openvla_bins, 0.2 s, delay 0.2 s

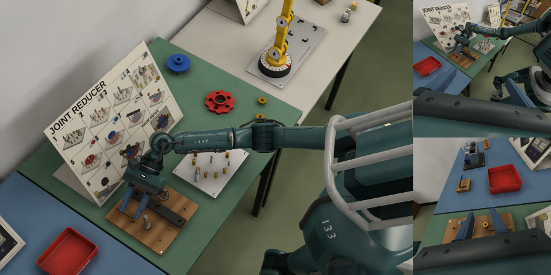R -211 205 1419, -41 91 1, -89 -40 24, 36. L -38 345 1030, 5 -40 91, 99 13 0, 110. Base. Camera 1363, 4 -57 -82

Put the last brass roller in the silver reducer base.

128 128 128 128 128 128 84 128 128 128 128 128 128 255 128 128 128
